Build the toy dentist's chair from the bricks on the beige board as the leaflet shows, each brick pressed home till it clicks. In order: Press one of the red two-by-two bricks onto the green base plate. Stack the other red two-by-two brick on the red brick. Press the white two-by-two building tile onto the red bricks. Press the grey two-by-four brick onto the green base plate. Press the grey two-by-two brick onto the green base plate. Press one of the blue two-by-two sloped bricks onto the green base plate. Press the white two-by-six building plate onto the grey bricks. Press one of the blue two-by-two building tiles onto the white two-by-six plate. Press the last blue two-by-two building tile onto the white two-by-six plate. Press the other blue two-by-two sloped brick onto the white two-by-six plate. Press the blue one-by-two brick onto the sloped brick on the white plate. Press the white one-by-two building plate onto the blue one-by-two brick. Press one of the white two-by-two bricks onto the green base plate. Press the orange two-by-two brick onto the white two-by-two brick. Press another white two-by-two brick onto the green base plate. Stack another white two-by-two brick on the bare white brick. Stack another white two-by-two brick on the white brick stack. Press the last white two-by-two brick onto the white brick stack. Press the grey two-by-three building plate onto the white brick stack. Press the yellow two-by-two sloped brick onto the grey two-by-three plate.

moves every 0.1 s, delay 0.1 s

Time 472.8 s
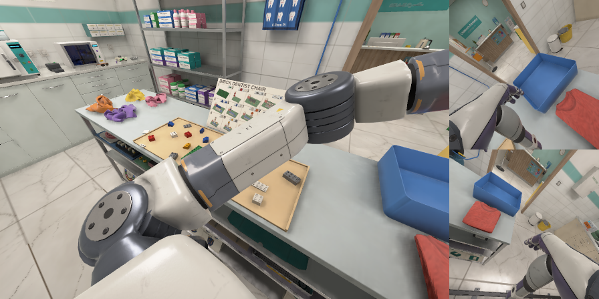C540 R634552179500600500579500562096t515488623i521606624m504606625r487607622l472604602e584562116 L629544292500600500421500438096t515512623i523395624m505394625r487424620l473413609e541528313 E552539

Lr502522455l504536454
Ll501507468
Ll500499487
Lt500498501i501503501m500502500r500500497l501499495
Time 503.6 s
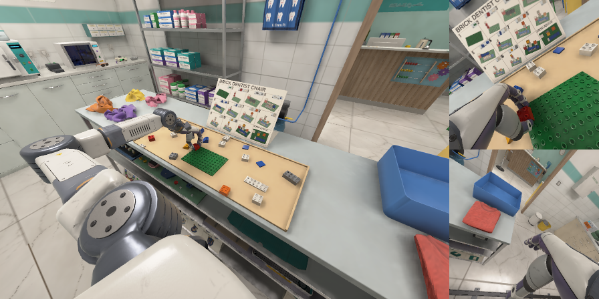C540 R634552180500600500579500562096t515488623i521606624m504606625r487607622l472604602e584562116 L464619405511599494444501417025t515473624i523433625m506432625r490457556l478458551e398564321 E552539

L502502502500495500500
L503502500500501500500e501503501
L503501499500506500500
L502501498500504500500
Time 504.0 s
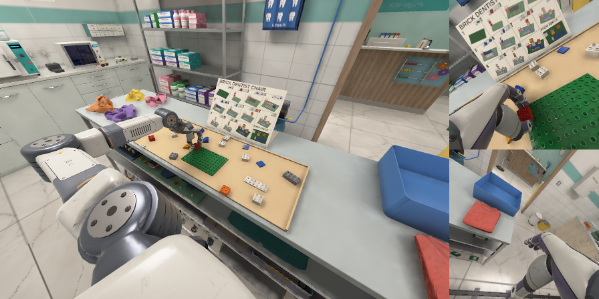C540 R634552179500600500579500562096t515488623i521606624m504606625r487607622l472604602e584562116 L465619405511599494446501416025t515473624i523433625m506432625r490457556l478458551e398565322 E552539

L501501498500499500500
L499502499
L498503500
L498509500
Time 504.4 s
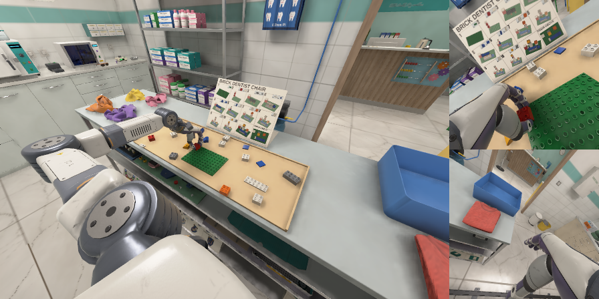C540 R634552179500600500579500562096t515488623i521606624m504606625r487607622l472604602e584562116 L465619405511599495445501416025t515473624i523433625m506432625r490457556l478458551e398565321 E552539

L498514499
L497515499
hold
hold
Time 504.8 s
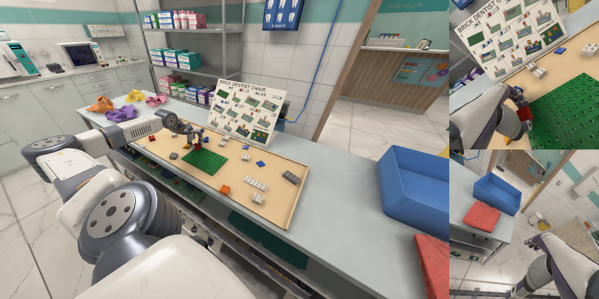C539 R634553180500600501579500562096t515488623i521606624m504606625r487607622l472604602e584562117 L465619406511599496445503416025t516473623i523433625m506432624r490457556l478458551e398565322 E552539

hold
L499508500499500500500
L500503500500500500500
L500499500
L500496500
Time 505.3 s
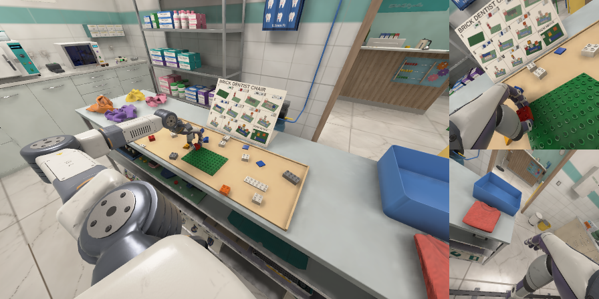C540 R634552180500600500579500562096t515488623i521606624m504606625r487607622l472604602e584562116 L465619405511599496445503416025t515473623i523433625m506432624r490457556l478458551e397565321 E552539

L502496498501499503500
L504496496502497505500
L504497496
hold
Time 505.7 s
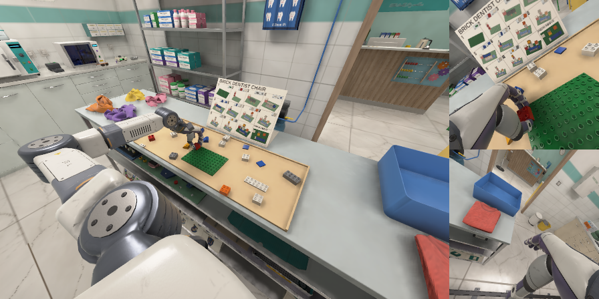C540 R634552179500600500579500562096t515488623i521606624m504606625r487607622l472604602e584562116 L466617404507600498447502415025t515473623i523433625m506432625r490457556l478458551e397563321 E552539

L500500500500500501500
hold
hold
hold
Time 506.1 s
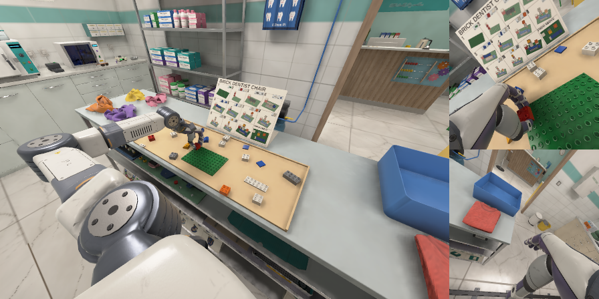C540 R634552179500600500579500562096t515488623i521606624m504606625r487607622l472604602e584562116 L466617403506600498448501415025t515473623i523433625m506432625r490457556l478458551e397563321 E552539

L501503499502500501500
L501506499503501502500
L501507500503500502500
hold
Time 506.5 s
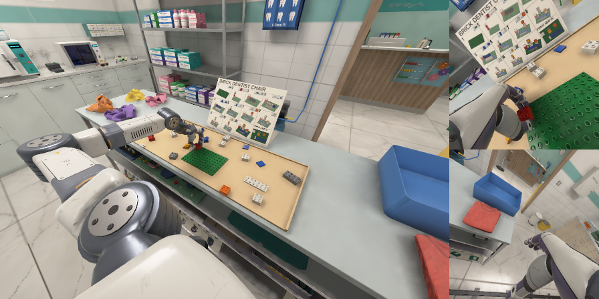C540 R634552179500600500579500562096t515488623i521606624m504606625r487607622l472604602e584562116 L466619403504600500447502415025t515473623i523433625m506432625r490457556l478458551e397563321 E552539

L500502501501501500500
L499502502500503500500
L498502501500500500500
L498501500500497500500
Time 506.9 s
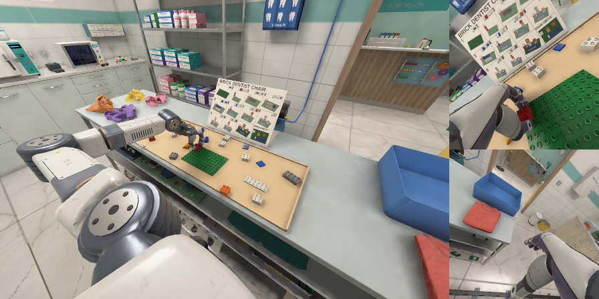C540 R634552180500600500579500562096t515488623i521606624m504606625r487607622l472604602e584562116 L466619404504600501446503416025t516473623i523433625m506432625r490457556l478458551e397563321 E552539

L499502499500498500500
L499502499500502500500
L500502499
L501502500499500500500
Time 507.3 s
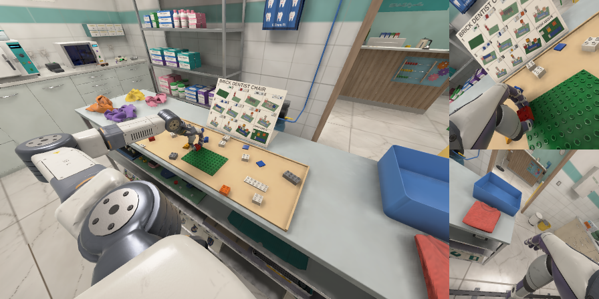C540 R634552179500600500579500562096t515488623i521606624m504606625r487607622l472604602e584562116 L466619403504600502446504416025t515473623i523433625m506432625r490457556l478458551e397563320 E552539

hold
L500503500
L499509500e499503498
L498514499e500504499
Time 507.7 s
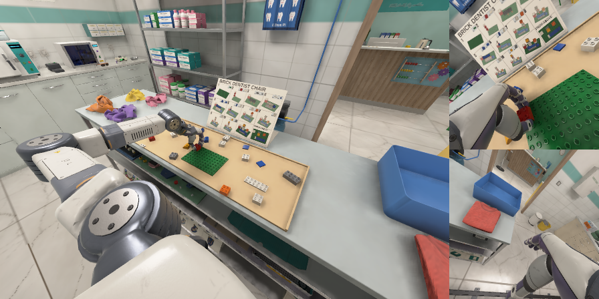C540 R634552180500600500579500562096t515488623i521606624m504606625r487607622l472604602e584562116 L466619403504600501447503415025t515473623i523433625m506432625r490457556l478458551e397563321 E552539

L498514499500500501500
hold
hold
hold
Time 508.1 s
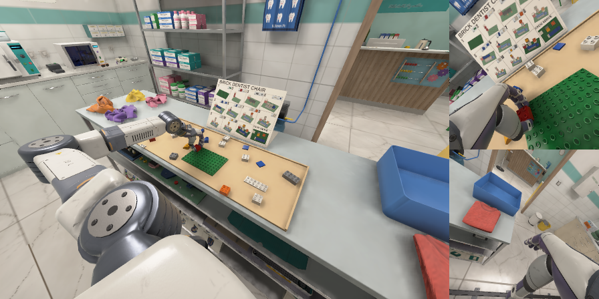C539 R634553180500600500579500562096t515488623i521606624m504606625r487607622l472604602e584562116 L466620404504600503447504416025t515472623i523433625m506432625r490457556l478458551e397564321 E552539

L498514499498500503500
L498516499498500504500
L498516499498500500500
L497516499499500495500
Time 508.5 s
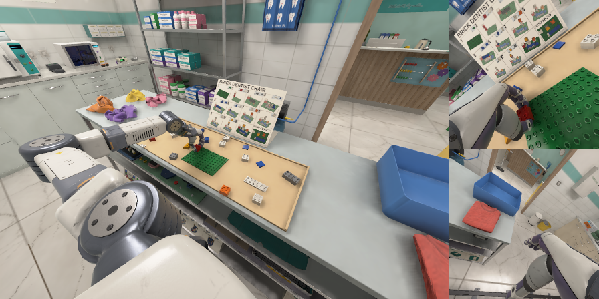C539 R634553180500600500579500562096t515488623i521606624m504606625r487607622l472604602e584562117 L466621404502600503447503416025t515472623i522433625m506432625r490457556l478458551e397564322 E552539

L497516499499500497500
L498516499498500502500
hold
hold
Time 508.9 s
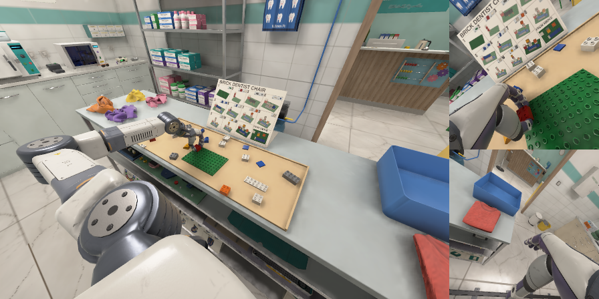C539 R634553180500600500579500562096t515488623i521606624m504606625r487607622l472604602e584562117 L466621404505600503447505415025t515472623i522432625m506431625r490457556l478458551e397564322 E552539

hold
hold
L498510500t502482495i500511497m500509497
L498504500t499500500i500501500m500501500
L499502500t500502500i500498500m500498500
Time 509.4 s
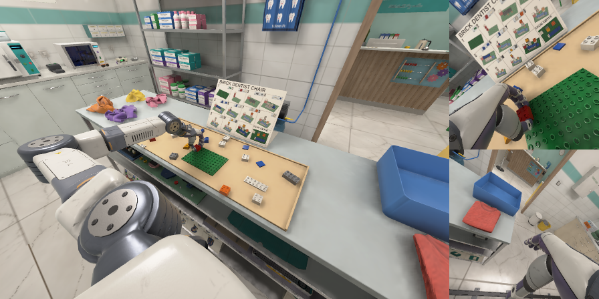C539 R634553180500600500579500562096t515488623i521606624m504606625r487607622l472604602e584562116 L466620404504600502447504415026t515472623i523432625m506431625r490457556l478458551e397564321 E552539

L499501499t500504500i499496500m500496500
Lt500508500i500493500m500493500r500501502l500501501
L499499499t500509501i500494500m500494500r500502506l501502505
L500495500t500506501i501498500m500498500r500502506l500501503
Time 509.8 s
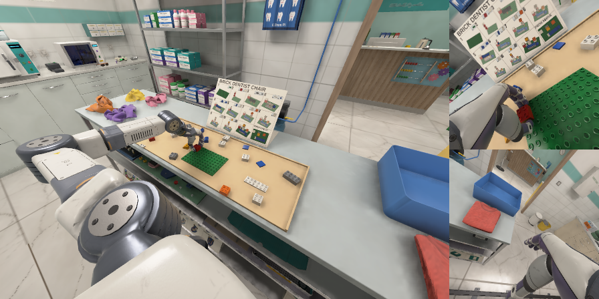C540 R634552179500600500579500562096t515488623i521606624m504606625r487607622l472604602e584562116 L466620403503600501447503415039t515479623i523426625m506425625r490458557l478459552e397563320 E552539

L498489501500498500500t500501501m500501500r500503504l501501505
L488481505500490500500r500501503l501501504
L475474510500481501500t500500501i500499500m501500500e496502493
L461475515499475501500t500501500i500499500r500500502l500500502e496502493
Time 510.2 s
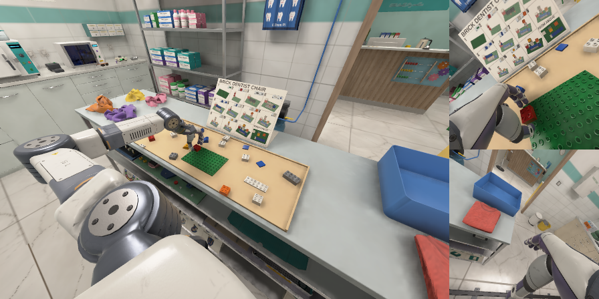C540 R634552179500600500579500562096t515488623i521606624m504606625r487607622l472604602e584562115 L463615404503600501454503411042t515482624i524425625m506425625r490461563l479460558e396563318 E552539

L451480519499474501500m500499500r500500502l500500501e496501493
L445487521500474501500e496500493
L444491522500474501500r500499501e498501496
L444494522499474501500r500499501l500500501
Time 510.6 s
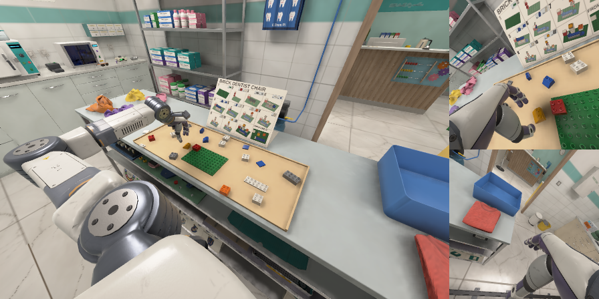C540 R634552179500600500579500562096t515488623i521606624m504606625r487607622l472604602e584562116 L443607411502600502488502401044t515483624i523424625m506424625r490461565l479461559e395564316 E552539

L444495522499474501500
L444498522499475501500
L443500522500474501500
L443502522500474501500e508498514
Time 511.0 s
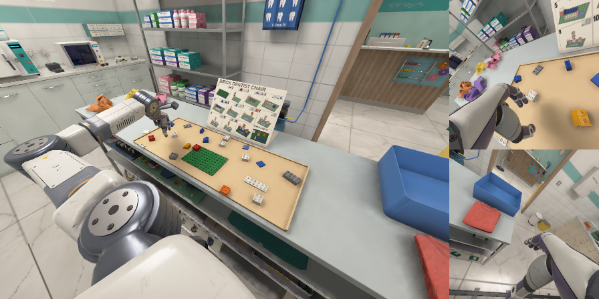C540 R634552179500600500579500562096t515488623i521606624m504606625r487607622l472604602e584562116 L421606420501600500523500403044t515483624i523424625m506424625r490460566l478461560e396562319 E552539

L446503521500476502500e510500516
L455506518500484501500e509499514
L467508513
L483506507500499501500
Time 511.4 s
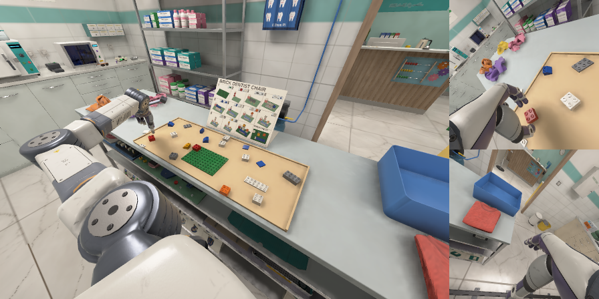C540 R634552179500600500579500562096t515488623i521606624m504606625r487607622l472604602e584562115 L401607428501600500549500413044t515483624i523424625m506424625r490460566l478461560e399562324 E552539

L494503502
hold
L500500500
hold
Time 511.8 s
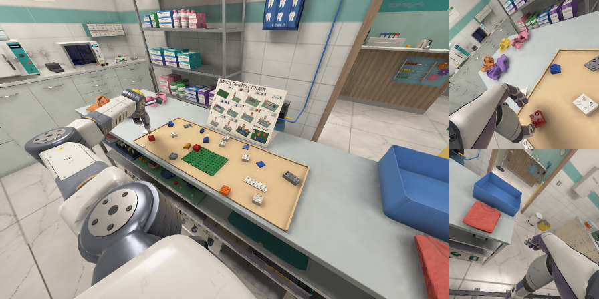C540 R634552179500600500579500562096t515488623i521606624m504606625r487607622l472604602e584562116 L398609429500600500549500413044t515483624i524424625m506424625r490460566l478461560e400562325 E552539

L500507500
L501521499500501500500
L501529498
L500528499
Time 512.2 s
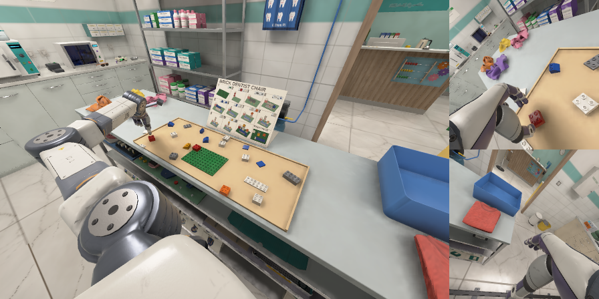C540 R634552179500600500579500562096t515488623i521606624m504606625r487607622l472604602e584562116 L398614429500600500548500413044t515483624i524424625m506424625r490460566l478461560e400562324 E552539

L500521500
L500514500
L501507500
hold
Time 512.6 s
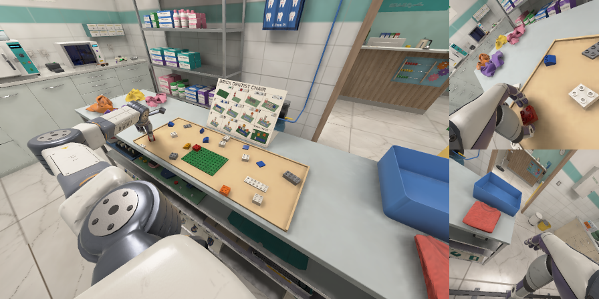C540 R634552179500600500579500562096t515488623i521606624m504606625r487607622l472604602e584562115 L398621428500600500548500412044t515483624i524424625m506424625r490460566l478461560e400562325 E552539

hold
L500500500
Lt500488500i500512500m500511500
hold
Lt500488500i500511500m500512500
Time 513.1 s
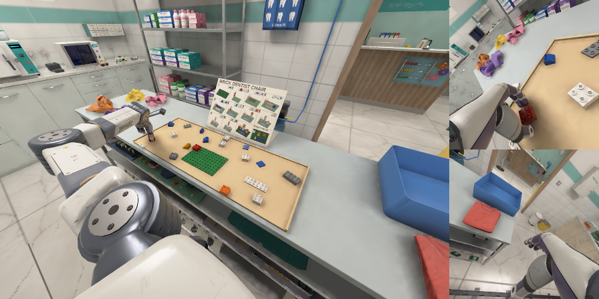C540 R634552179500600500579500562096t515488623i521606624m504606625r487607622l472604602e584562116 L398622428500600500548500412032t515477625i524430626m506429625r490460566l478461560e400562325 E552539

Lt501492498i499504499m500502499r500500499l500500499
Lt502477492i498510496m500508496r500500497l500500497
Lt504465485i498516493m499514492l501500497
L500497500i498518494m499515493r500500497
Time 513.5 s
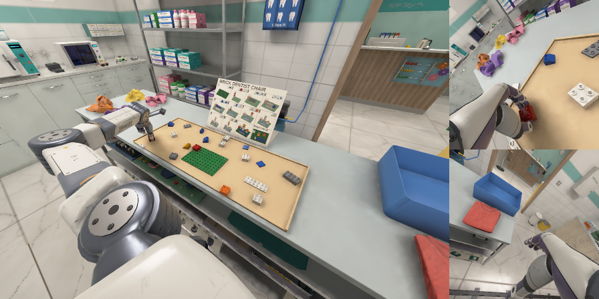C540 R634552179500600500579500562096t515488623i521606624m504606625r487607622l472604602e584562116 L398622428500600500548500412026t515473624i523432625m506432625r490460564l479460557e400562325 E552539

L500491500t504465485i498521493m499518492r500500497l501499498
L503481499m500518493l500500498
L509469496r500500497l500500498e497502496
L511469496r500500497l500500498e497500495
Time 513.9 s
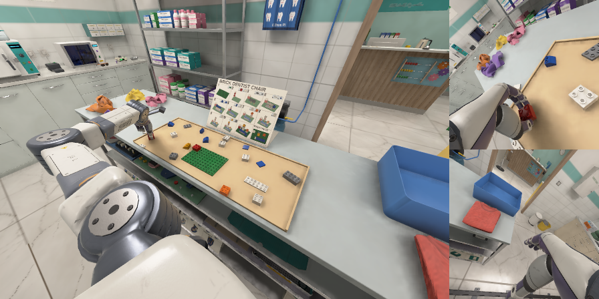C540 R634552179500600500579500562096t515488623i521606624m504606625r487607622l472604602e584562115 L400615428500600500548500412025t515473624i525433625m507432625r490460561l479460555e399562324 E552539

L507481497e499501499
Lr500499498l500499498e500500500
hold
Lt504466486i497519494r500499498l500499498
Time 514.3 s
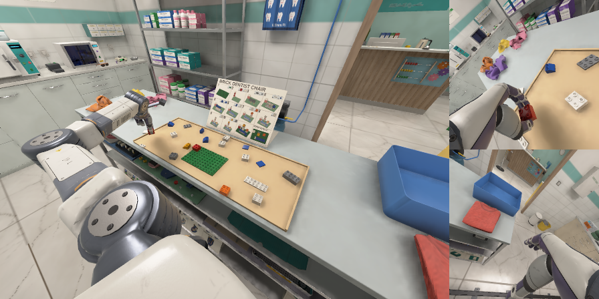C540 R634552180500600500579500562096t515488623i521606624m504606625r487607622l472604602e584562116 L401610427500600500548500412025t515473624i525433625m507432625r490459558l479459553e399562323 E552539

L502499500500502500500
L512494496500510500500
L523490492500519500500t505467487m498517494r499499499
L537490486500524499500
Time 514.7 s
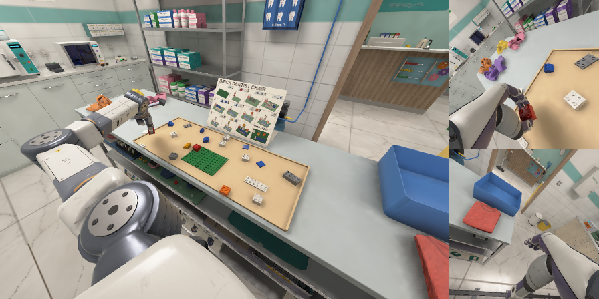C540 R634552179500600500579500562096t515488623i521606624m504606625r487607622l472604602e584562115 L404608426500600500541500409025t515473624i525433625m507432625r491459556l478459551e398562321 E552539

L547493483500525499500
L554495481500526499500t504468487i497518494m499516493r500499500
L555498481500526500500e497505494
L554500480499526500500t503469488m500515494
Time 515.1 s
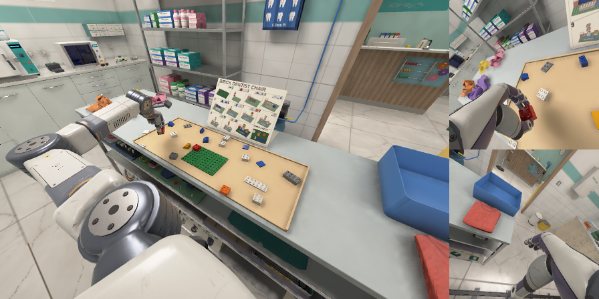C540 R634552179500600500579500562096t515488623i521606624m504606625r487607622l472604602e584562116 L426605419500600500502500400025t516473624i524433625m506433625r490458556l478459551e395563317 E552539

L553501481499526499500
L553502481499526499500
L554504481500525499500i497517495
L555507481500526499500e505503508
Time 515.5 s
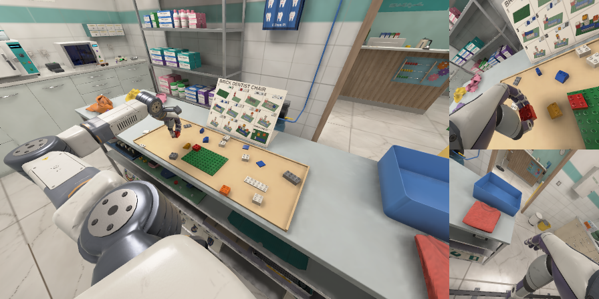C540 R634552179500600500579500562096t515488623i521606624m504606625r487607622l472604602e584562116 L447606411500600500468500405025t516473624i524433625m507432625r490457556l478459551e396563318 E552539

L552510481499524499500
L541513485499516499500
L528515490
L514511495t503470489
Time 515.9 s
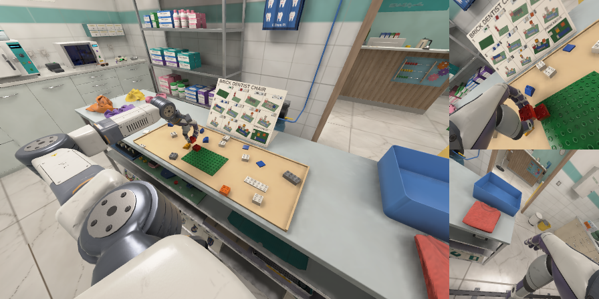C540 R634552179500600500579500562096t515488623i521606624m504606625r487607622l472604602e584562115 L463611405500600499447499415026t516473624i523433626m507432625r490457556l478459551e398563321 E552539

hold
hold
hold
hold
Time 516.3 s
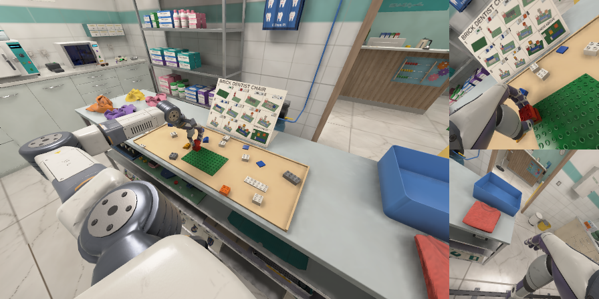C540 R634552179500600500579500562096t515488623i521606624m504606625r487607622l472604602e584562116 L465612404501600499447499415026t516473624i523433626m507433625r490457556l478459551e398563322 E552539

L501504500501502500500
L501507499502503501500
L500507499
L499503499
L498502500500502500500
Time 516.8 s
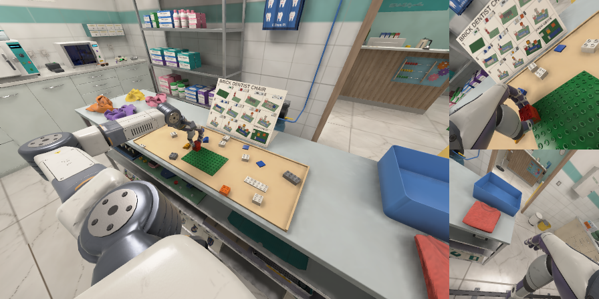C540 R634552179500600500579500562096t515488623i521606624m504606625r487607622l472604602e584562116 L465614404500600501445501417026t515473624i523433625m507433625r490457556l478459551e398563321 E552539

L498502501500503500500
L499501502500500500500
L500501502500496500500
L501501502500498500500
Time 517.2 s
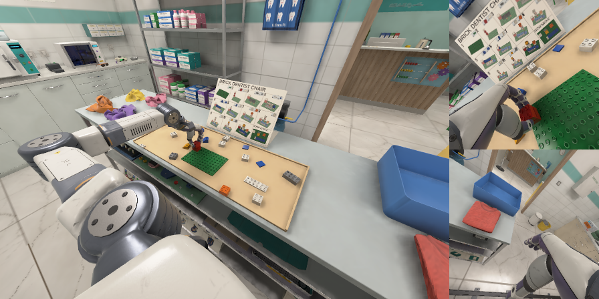C540 R634552180500600500579500562096t515488623i521606624m504606625r487607622l472604602e584562116 L465614405500600501444501417026t516473624i523433625m507433625r490457556l478459551e398563322 E552539

L501501501500502500500
L501501500
L501502499500500500500
L500502500
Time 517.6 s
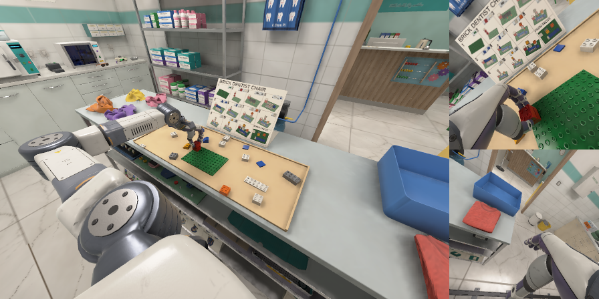C540 R634552179500600500579500562096t515488623i521606624m504606625r487607622l472604602e584562116 L465614404500600501443501418026t516474624i523433625m507433625r490457556l478459551e398563322 E552539

L499503500
L499508500
L498514499
L498514499
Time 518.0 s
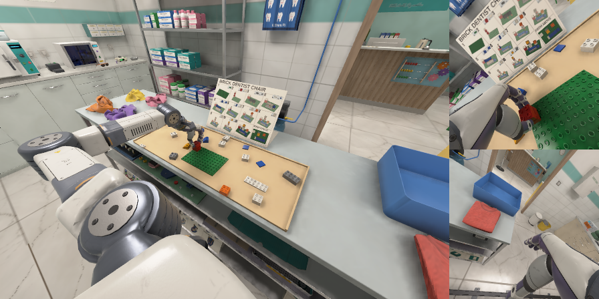C540 R634552180500600500579500562096t515488623i521606624m504606625r487607622l472604602e584562116 L465615405500600501444501417026t515473624i523433625m507433625r490457556l478459551e398563322 E552539

hold
Lt503468487
hold
Lt504467487i498518494m499516494
L499509500t502482495i499509497m499508497
L499505500t500500501i500501500m500501500e501504501
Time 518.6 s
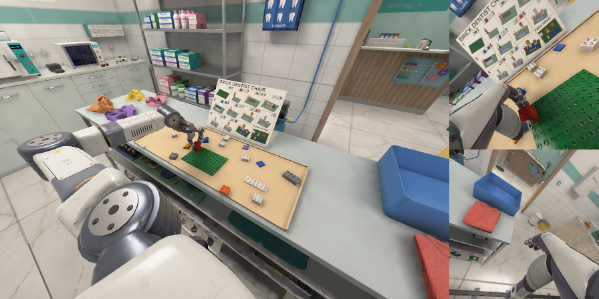C539 R634553180500600500579500562096t515488623i521606624m504606625r487607622l472604602e584562116 L465616405501600502444502417026t515473624i523433625m507432625r490457556l478459551e398563322 E552539

L499502500t500502500i500498500m500498500
L498501500t500504500i500496500m500496500
Lt500508499i500492500m500492500r500501502l500501501
L500498499m500493500r500501504l500501504
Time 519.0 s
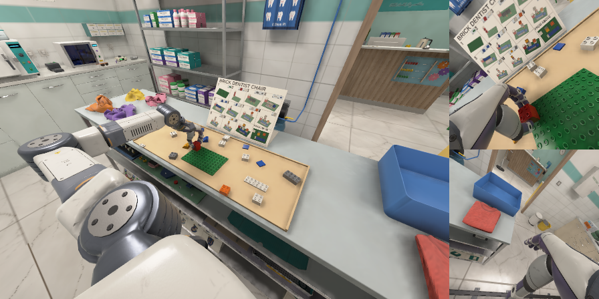C540 R634552179500600500579500562096t515488623i521606624m504606625r487607622l472604602e584562115 L464615404500600501444501417036t515478624i523428625m507427625r490458557l478459551e398563321 E552539

L501496499t500504500i500497500m500497500l500501503
L501492500r500501506l501501505
L497487502t500499501l501501504
L492480504r500501505l501501504
